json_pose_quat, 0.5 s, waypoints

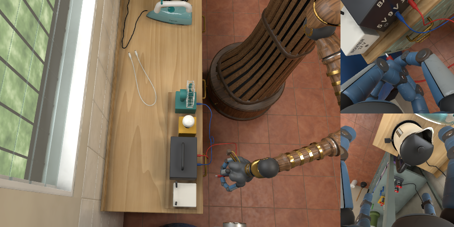R 333 -509 345, 5 0 -100, 75 -66 4, 195, tips 0 -110 179, 109 0 179, 0 109 179, -109 0 179. L 661 625 122, 47 -21 -86, -39 -92 1, 5, tips 0 2 163, -26 0 111, 1 -23 164, 16 0 142. Base. Camera 960 670 1560, -13 -28 -95, -92 39 1
{"right": {"position": [0.333, -0.509, 0.345], "rotation": [0.010, 0.911, 0.412, 0.025], "gripper": 0.195, "thumb": [0.000, -0.110, 0.179], "index": [0.109, 0.000, 0.179], "middle": [0.000, 0.109, 0.179], "ring": [-0.109, 0.000, 0.179]}, "left": {"position": [0.661, 0.625, 0.122], "rotation": [0.057, 0.945, -0.191, 0.261], "gripper": 0.005, "thumb": [0.000, 0.002, 0.163], "index": [-0.026, 0.000, 0.111], "middle": [0.001, -0.023, 0.164], "ring": [0.016, 0.000, 0.142]}, "base": [0.000, 0.000, 0.000]}

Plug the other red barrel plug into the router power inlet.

{"left": {"position": [0.718, 0.660, 0.072], "rotation": [0.051, 0.945, -0.190, 0.262], "gripper": 0.000, "thumb": [0.000, -0.010, 0.150], "index": [-0.026, 0.000, 0.114], "middle": [0.000, -0.005, 0.153], "ring": [0.023, 0.000, 0.134]}}
